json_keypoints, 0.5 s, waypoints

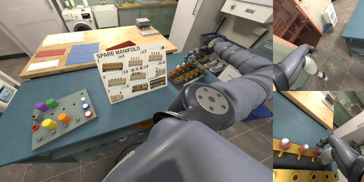R 246 -787 75, 1 0 -100, 85 -52 1, 18, tips 12 30 124, 24 61 125, 7 64 124, -11 43 56, -22 42 51. L 296 560 238, 0 0 -100, -88 -48 0, 96, tips 15 12 123, 21 -106 124, 4 -106 125, -13 -107 122, -28 -104 102. Base. Head -45 52. Camera 102 -51 521, 43 -43 -79, -71 -70 0
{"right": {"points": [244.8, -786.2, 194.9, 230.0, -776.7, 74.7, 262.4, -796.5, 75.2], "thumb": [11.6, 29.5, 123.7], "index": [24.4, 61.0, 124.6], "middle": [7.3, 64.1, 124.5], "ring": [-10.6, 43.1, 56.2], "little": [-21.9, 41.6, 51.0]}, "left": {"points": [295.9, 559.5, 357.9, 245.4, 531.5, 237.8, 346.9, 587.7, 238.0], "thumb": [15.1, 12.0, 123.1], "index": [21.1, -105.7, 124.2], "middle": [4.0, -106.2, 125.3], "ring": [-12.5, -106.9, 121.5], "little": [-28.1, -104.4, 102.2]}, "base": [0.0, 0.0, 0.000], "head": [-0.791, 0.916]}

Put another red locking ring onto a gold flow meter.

{"right": {"points": [244.3, -788.3, 205.0, 224.7, -775.7, 84.9, 264.9, -800.3, 85.0], "thumb": [10.8, 24.1, 124.1], "index": [24.1, 65.6, 124.9], "middle": [6.7, 69.3, 124.8], "ring": [-9.9, 42.8, 55.8], "little": [-21.0, 40.6, 52.1]}, "left": {"points": [296.6, 557.7, 359.3, 246.0, 530.0, 239.2, 347.5, 586.1, 239.5]}, "base": [0.1, 0.0, 0.001]}
